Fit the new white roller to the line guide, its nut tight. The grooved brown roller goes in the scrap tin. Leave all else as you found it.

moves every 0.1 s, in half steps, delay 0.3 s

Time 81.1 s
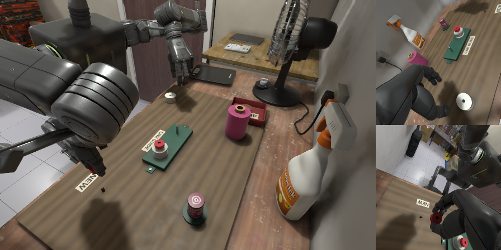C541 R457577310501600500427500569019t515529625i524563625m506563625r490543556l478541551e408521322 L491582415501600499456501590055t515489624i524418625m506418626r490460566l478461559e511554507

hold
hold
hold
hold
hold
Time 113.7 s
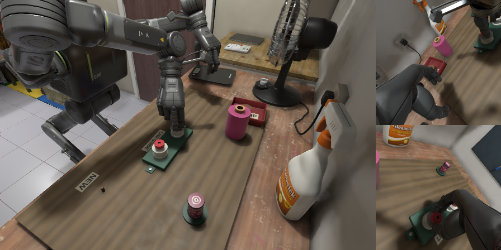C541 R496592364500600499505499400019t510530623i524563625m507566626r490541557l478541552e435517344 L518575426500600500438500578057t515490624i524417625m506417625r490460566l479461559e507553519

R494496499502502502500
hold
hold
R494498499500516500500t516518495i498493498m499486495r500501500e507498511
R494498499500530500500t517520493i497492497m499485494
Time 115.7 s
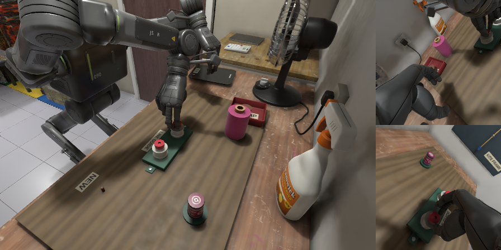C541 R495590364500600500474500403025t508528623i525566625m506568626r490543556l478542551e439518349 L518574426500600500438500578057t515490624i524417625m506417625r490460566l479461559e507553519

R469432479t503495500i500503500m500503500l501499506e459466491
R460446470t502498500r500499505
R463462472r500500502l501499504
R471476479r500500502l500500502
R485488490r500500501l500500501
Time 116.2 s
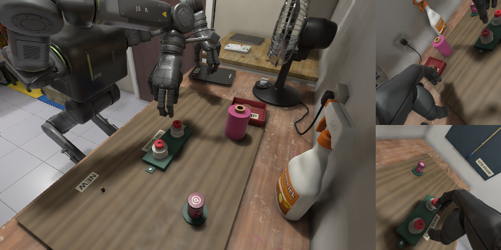C541 R491574361500600500475500403050t514515624i524579625m506579625r490540564l478540557e432511348 L518575426500600500438500578057t515490624i524417625m506417625r490460566l479461559e507553519

hold
hold
hold
hold
hold
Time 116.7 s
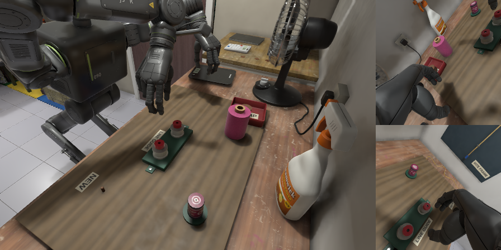C541 R487570357500600500475500403050t515514624i524579625m506579625r490540566l478539559e425508344 L518575426500600500438500578057t515490624i524417625m506417625r490460566l479461559e507553519

hold
hold
hold
hold
hold
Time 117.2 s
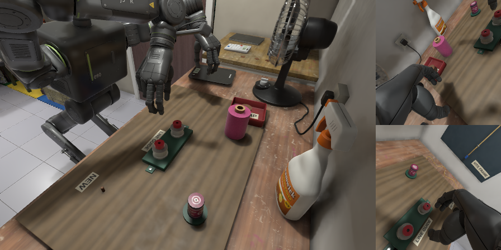C541 R487570357500600500475500403050t515514624i524579625m506579625r490540566l478539559e426508344 L518574426500600500438500578057t515490624i524417625m506417625r490460566l479461559e507553519

hold
hold
hold
hold
hold
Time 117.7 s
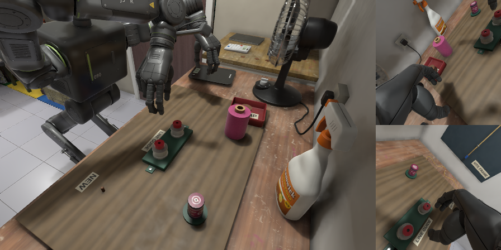C541 R487570357500600500475500403050t515514624i524579625m506579625r490540566l478539559e426508344 L518574426500600500438500578057t515490624i524417625m506417625r490460566l479461559e507553519

done
